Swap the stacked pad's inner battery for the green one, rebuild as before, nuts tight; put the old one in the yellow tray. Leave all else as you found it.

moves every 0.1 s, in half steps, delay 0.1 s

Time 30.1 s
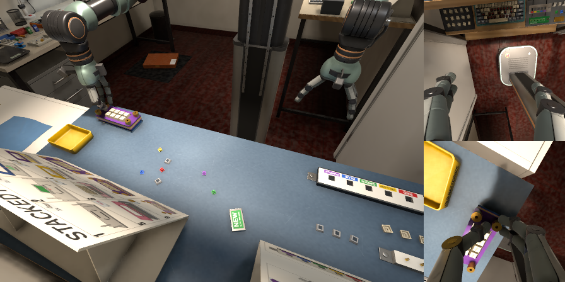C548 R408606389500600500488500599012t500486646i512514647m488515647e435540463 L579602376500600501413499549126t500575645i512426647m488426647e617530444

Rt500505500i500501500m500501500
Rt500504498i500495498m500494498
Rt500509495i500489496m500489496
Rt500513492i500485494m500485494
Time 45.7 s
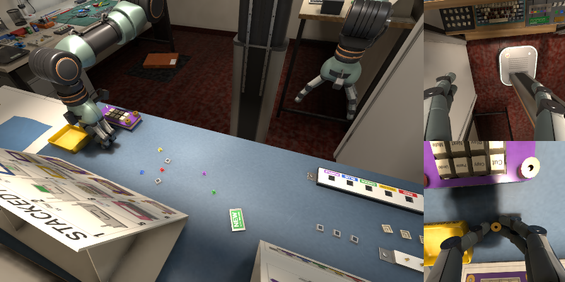C548 R414614355500600500591500459016t500484645i512516646m488517647e448544426 L579603376500600501413499549126t500575645i512426647m488426647e617530444

hold
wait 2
R500480502
R500460502
R500452502
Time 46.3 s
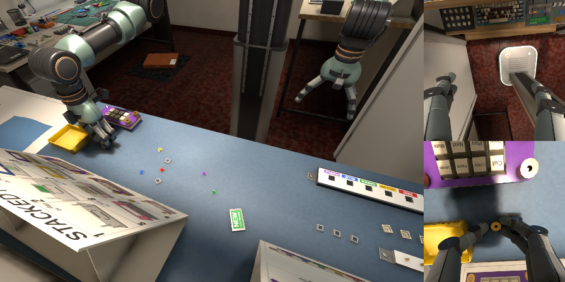C548 R414612355500600500591500459019t500481645i512517646m488518647e448544426 L579603376500600501413499549126t500575645i512426647m488426647e617530444

R501450504500504500500
R499456508500520500500
R496468513500542500500
R493482517500572500500
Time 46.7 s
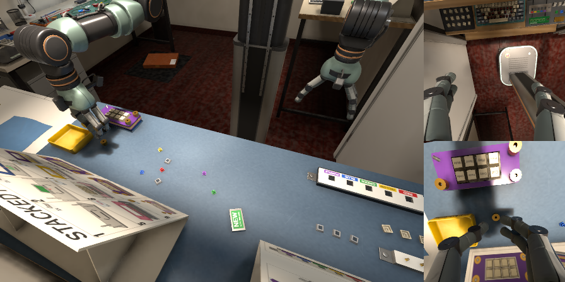C548 R414602355500600500588500453019t500481645i512517646m488518647e447544428 L579603376500600501413499549126t500575645i512426647m488426647e617530444

R494490521500594498500
R492496526500604498500
R490498526500606500500
R490498526500608500500
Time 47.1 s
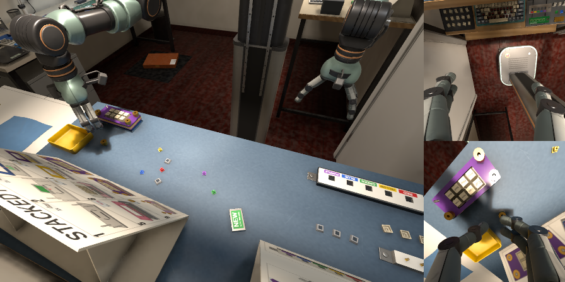C548 R412600360500600500542500409019t500481645i512517646m488518647e444544432 L579603376500600501413499549126t500575645i512426647m488426647e617530444

R490498526500606500500
R492500524500606500500
R492498524500604500500
R492498526500606498500
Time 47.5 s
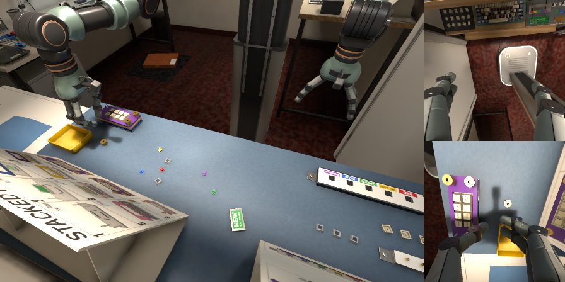C548 R410600365500600500464500407019t500481645i512517646m488518647e442544438 L579603376500600501413499549126t500575645i512426647m488426647e617530444

R490498526500606498500
R492498526500604500500
R490498526500606500500
R492500526500604500500
